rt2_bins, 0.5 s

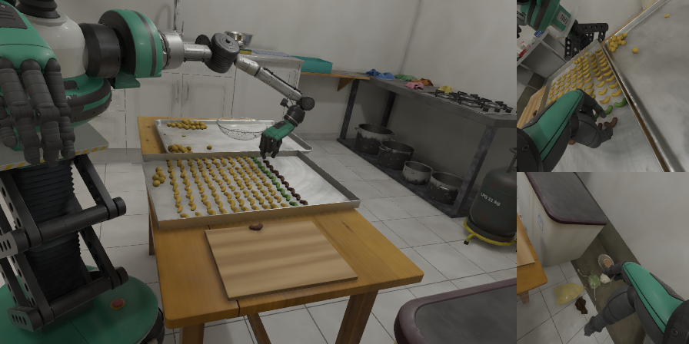R 488 -167 337, 0 0 -100, 100 0 0, 96, tips 15 -12 123, 21 106 124, 4 106 125, -13 107 122, -28 104 102. L 245 645 37, -2 1 -100, 37 93 0, 11, tips 16 -28 124, 15 -65 126, 7 -43 73, -10 -40 65, -21 -39 58. Base. Camera 903 -307 490, -54 74 -41, 76 63 13

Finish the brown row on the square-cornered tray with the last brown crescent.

0 128 128 128 128 128 128 0 128 128 128 128 128 128 128 128 128 128 128 128 128 128 128 170 71 146 128 127 192 226 128 128 128 128 128 128 127 128 129 128 128 128 128 128 128 128 128 128
